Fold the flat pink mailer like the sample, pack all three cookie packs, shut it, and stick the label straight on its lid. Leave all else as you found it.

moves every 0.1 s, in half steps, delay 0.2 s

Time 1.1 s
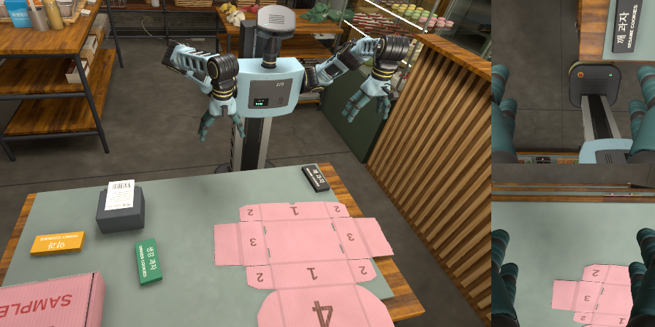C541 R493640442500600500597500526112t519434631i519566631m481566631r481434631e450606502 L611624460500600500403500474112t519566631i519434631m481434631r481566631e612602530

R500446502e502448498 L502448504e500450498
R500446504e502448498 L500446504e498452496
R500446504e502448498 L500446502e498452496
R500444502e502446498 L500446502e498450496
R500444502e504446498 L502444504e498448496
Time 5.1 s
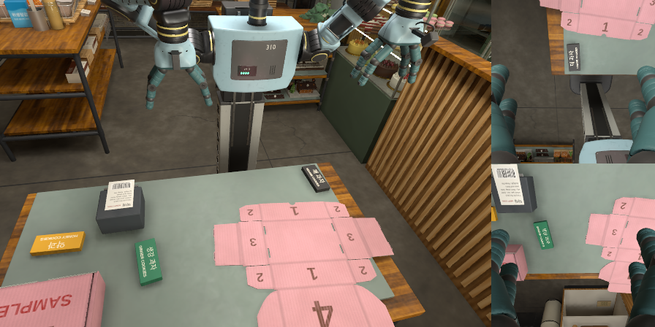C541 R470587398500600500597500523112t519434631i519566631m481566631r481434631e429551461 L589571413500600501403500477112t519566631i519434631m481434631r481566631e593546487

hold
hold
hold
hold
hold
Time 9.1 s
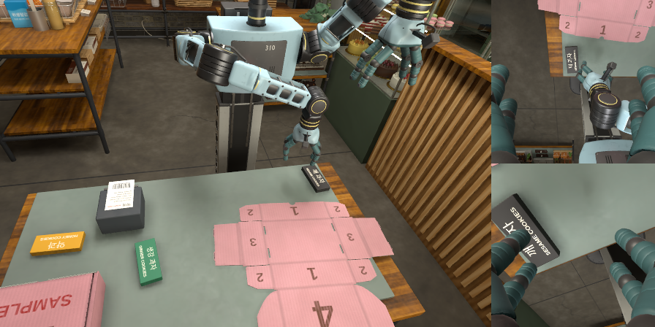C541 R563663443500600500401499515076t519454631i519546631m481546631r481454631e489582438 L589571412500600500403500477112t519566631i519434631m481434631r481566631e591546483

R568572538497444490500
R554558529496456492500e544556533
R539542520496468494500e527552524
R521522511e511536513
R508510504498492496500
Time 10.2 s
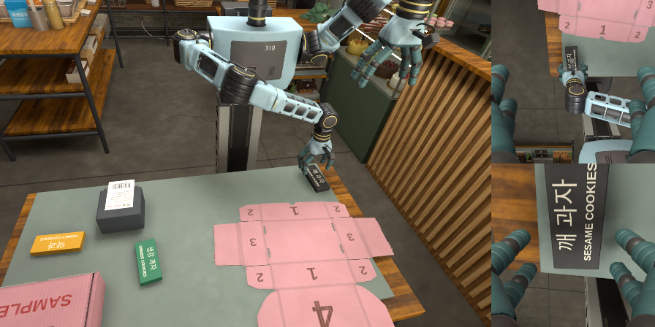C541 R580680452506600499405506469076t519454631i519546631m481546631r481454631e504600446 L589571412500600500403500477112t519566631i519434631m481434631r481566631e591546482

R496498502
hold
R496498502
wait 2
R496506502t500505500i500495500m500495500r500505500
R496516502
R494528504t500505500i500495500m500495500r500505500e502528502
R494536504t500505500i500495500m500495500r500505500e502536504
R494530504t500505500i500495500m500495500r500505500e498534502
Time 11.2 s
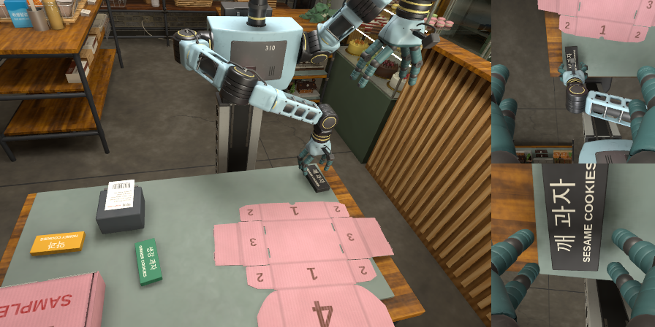C541 R579681452506600499405506469068t519458631i519542631m481542631r481458631e504600446 L589571412500600500403500477112t519566631i519434631m481434631r481566631e591546482

R496520502t500505500i500495500m500495500r500505500
Rt500505500i500495500m500495500r500505500
Rt500505500i500495500m500495500r500505500
R498500502t500505500i500495500m500495500r500505500
Rt500500499i500499500m500495500r500505500
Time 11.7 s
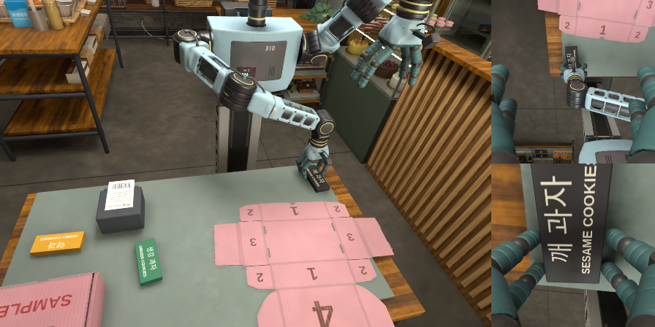C541 R579686452506600499405505469055t519465631i519536631m481536631r481464631e503606447 L589571412500600500403500477112t519566631i519434631m481434631r481566631e591546482

Rt500502500i500497500m500497500r500502500
Rt500506499i500490499m500490499r500508499
R498490502t500511498i500484497m500484497r500514497
R498478502t500512498i500482497m500481497r500517497
R498462500m500483497
R498454500
R496464502
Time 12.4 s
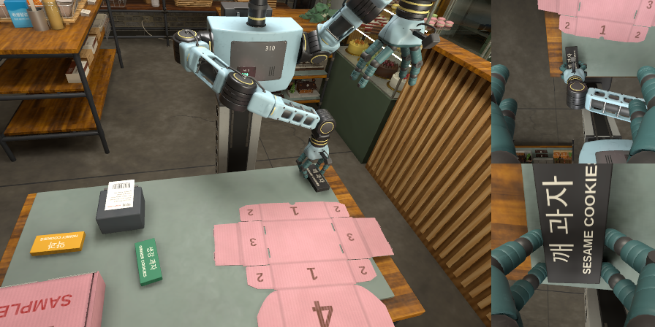C541 R579685452506600499405505469049t519468631i519533631m481533631r481468631e503605446 L589571412500600500403500477112t519566631i519434631m481434631r481566631e591546482

hold
R498492502
hold
hold
hold
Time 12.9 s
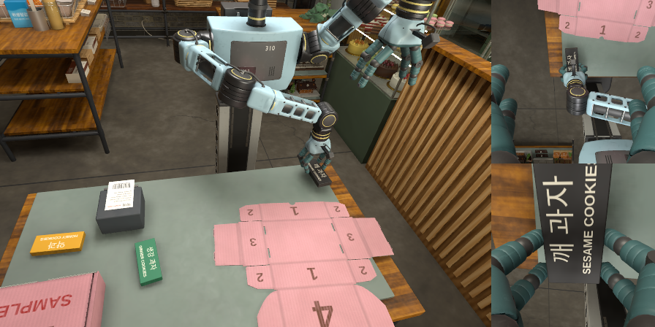C541 R579679452506600499405506469048t519468631i519533631m481533631r481469631e502602445 L589571412500600500403500477112t519566631i519434631m481434631r481566631e591546482

R482486493
R463472482500502500500
R438450466
R416438455
R401436448
R391442448
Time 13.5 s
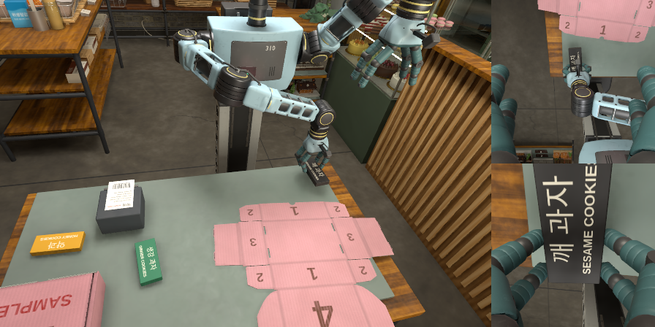C541 R574675449506600499405506469048t519468631i519533631m481533631r481469631e498599441 L589571412500600500403500477112t519566631i519434631m481434631r481566631e591546482

R383456451500502502500
R376468455
R370478457
R368482459
R368484459
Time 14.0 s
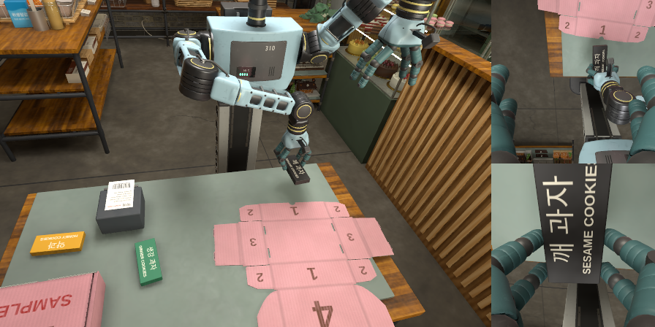C541 R552665438507600499405506470048t519468631i519533631m481533631r481469631e474590432 L588571412500600500403500477112t519566631i519434631m481434631r481566631e591546482

R368484459502502502500
R368486459e373486519
R368486459
R368486459500502502500
R368484459
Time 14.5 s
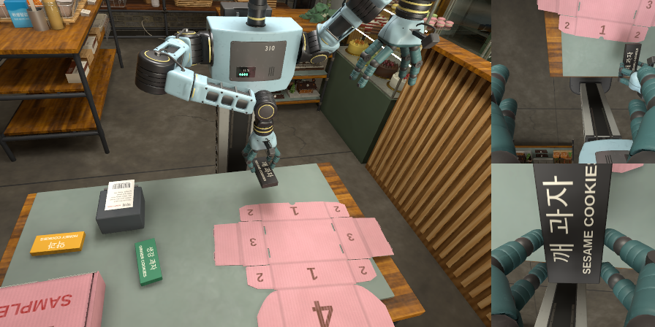C541 R524661429507600499404506471048t519468631i519533631m481533631r481469631e447587432 L588571412500600500403500477112t519566631i519434631m481434631r481566631e591546482

R368484459
R368486459
R368486461500502502500
R368488463e412510571
R368490467
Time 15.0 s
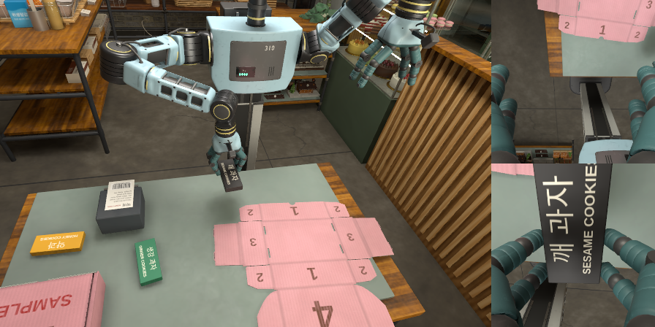C541 R497658420507600499404506472048t519468631i519533631m481533631r481469631e421587442 L588571412500600500403500477112t519566631i519434631m481434631r481566631e591546482

R367492471
R365496476500502502500
R363498480
R363500482
R363498482500502502500
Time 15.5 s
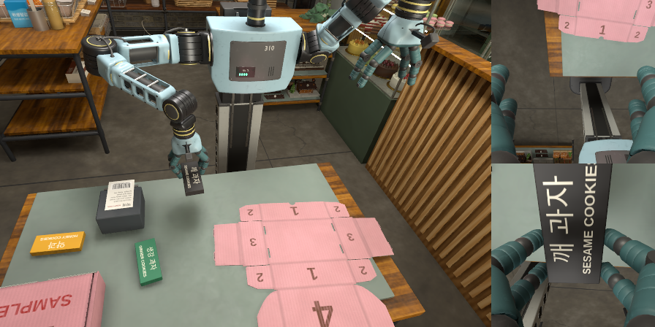C541 R469656413507600499404506473048t519468631i519533631m481533631r481469631e404591458 L588571412500600500403500477112t519566631i519434631m481434631r481566631e591546482

R363500482
R363500482
R363500484
R363498484500502502500
R363498484
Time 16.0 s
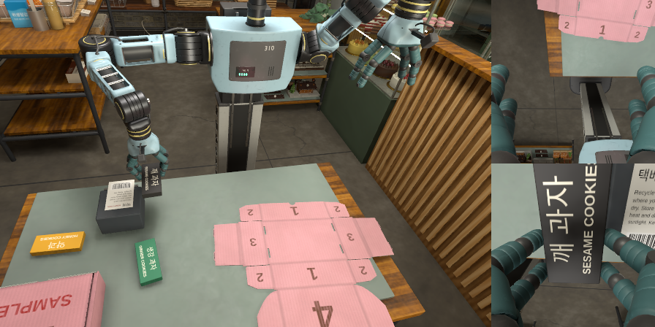C541 R440656408507600499404506474048t519468631i519533631m481533631r481469631e395596474 L588571412500600500403500477112t519566631i519434631m481434631r481566631e591546482

R363498482
R363500482500502502500
R365500484
R371508487
R378520489
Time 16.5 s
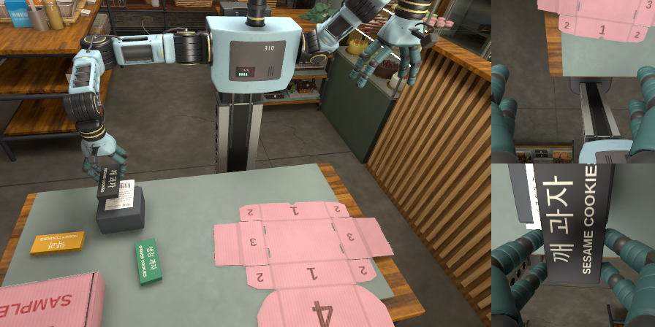C541 R411656404507600499403507475048t519468631i519533631m481533631r481469631e393598480 L588571412500600500403500477112t519566631i519434631m481434631r481566631e591546482

R390538492500502504500
R402554497
R416568499
R432576500
R450582501
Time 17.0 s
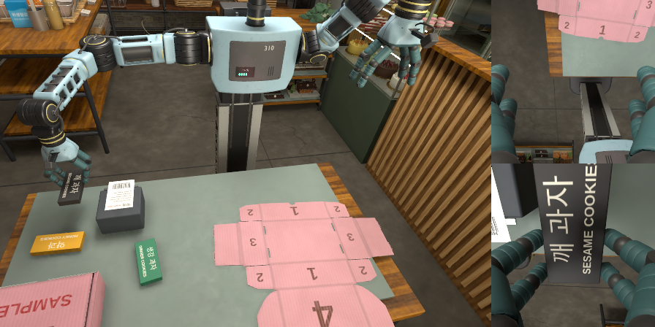C541 R386662402507600500403507476048t519468631i519533631m481533631r481469631e394598477 L588571412500600500403500477112t519566631i519434631m481434631r481566631e591546482

R468580502498500502500
R484576503
R494566504
R500548504e509504478
R500532504e509502480
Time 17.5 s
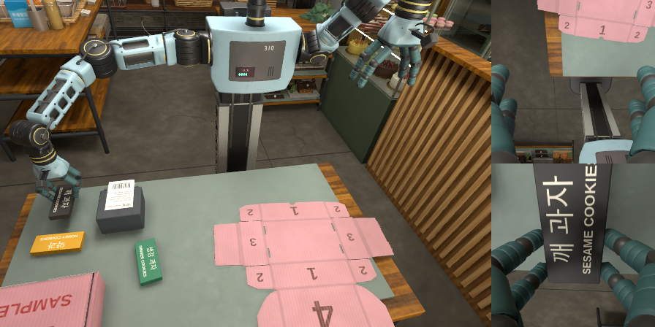C541 R375679401506600500403506476048t519468631i519533631m481533631r481469631e396599470 L588571412500600500403500477112t519566631i519434631m481434631r481566631e591546482

R502514502
hold
hold
hold
hold
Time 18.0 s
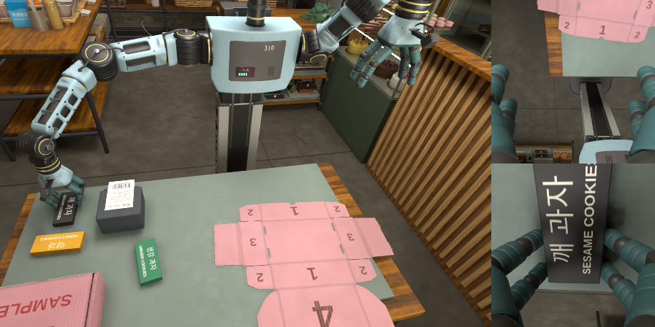C541 R375686401506600499403506476048t519468631i519533631m481533631r481469631e398600467 L588571412500600500403500477112t519566631i519434631m481434631r481566631e591546482

hold
R504496504
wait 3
R504498502t500507499i500486497m500487498r500512498 L504508504t500495500i500505500m500505500r500495500
Rt500503499i500495499m500495499r500505499 L508520502498500502500t500488500i500512500m500512500r500488500
Rt500499500i500501500m500501500r500499500 L512534501496500504500t500488500i500512500m500512500r500488500e535506510
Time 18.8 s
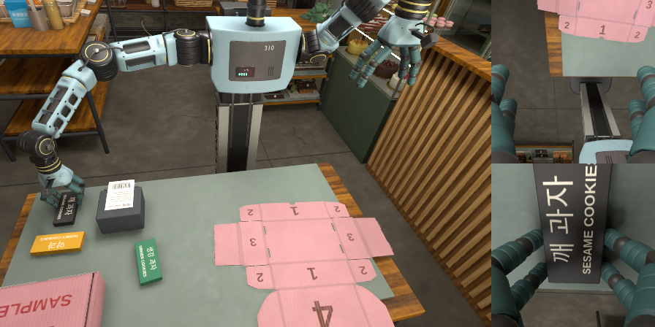C541 R375686402506600499403505476048t519468631i519533631m481533631r481469631e398600468 L588571412500600500403500477112t519566631i519434631m481434631r481566631e591546482

R502496502t500497500i500503500m500503500r500497500 L514546499496500504500t500489500i500511500m500511500r500489500e547512513
R502476502t500496500i500505500m500505500r500496500 L514552499494500506500t500489500i500511500m500511500r500489500e553516511
R504452502500502500500t500490500i500510500m500510500r500489500 L514554497494500506500t500489500i500511500m500511500r500489500e553518511
R512418501500506498500i500508500r500491500 L514554499494502506500t500489500i500511500m500511500r500489500e552522509
R522396499498510498500t500494500i500505500m500505500 L514556499494502506500t500489500i500511500m500511500r500489500e548522507
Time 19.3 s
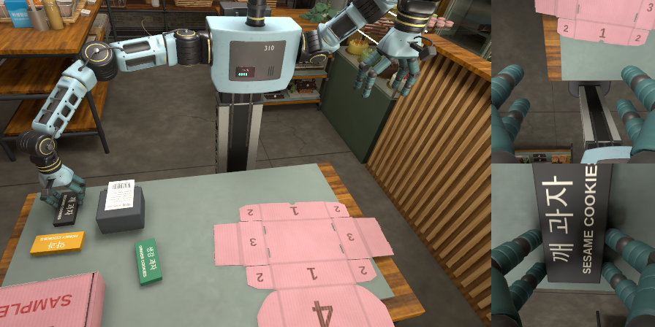C541 R376686401506600499403505476055t519465631i519536631m481536631r481465631e397600468 L590578411498600498403498477085t519550631i519449631m481449631r481551631e598547485

R538388494498514496500r500498500 L516558499494502506500t500489500i500511500m500511500r500489500e546526507
R557396487498520494500 L516558497494500506500t500488500i500511500m500511500r500489500e544530504
R579416478501528490500 L516558497494500506500t500488500i500512500m500512500r500488500
R600440470501534488500 L516558497494500506500t500487500i500512500m500512500r500488500
R616460462499538486500 L516558497494500506500t500487500i500513500m500513500r500487500
